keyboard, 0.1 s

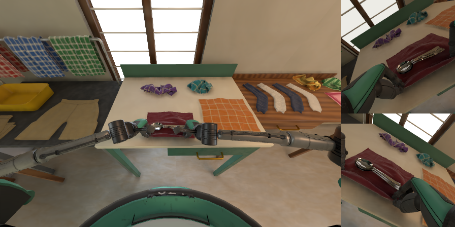R 80 520 285, -17 99 -2, 2 3 100, 0, tips 16 40 125, 25 49 125, 3 47 126, -10 43 56, -22 42 51. L -118 518 289, 18 98 -4, -3 -3 -100, 0, tips 14 -38 125, 24 -49 125, 7 -50 127, -10 -43 56, -22 -42 51. Base. Head 0 48. Camera 1390, 0 77 64, 100 0 0

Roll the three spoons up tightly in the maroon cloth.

R> r1 s1 thumb 0 -2 1 index 0 1 0 L> thumb 0 2 1 index 0 -1 0 middle 0 -1 0
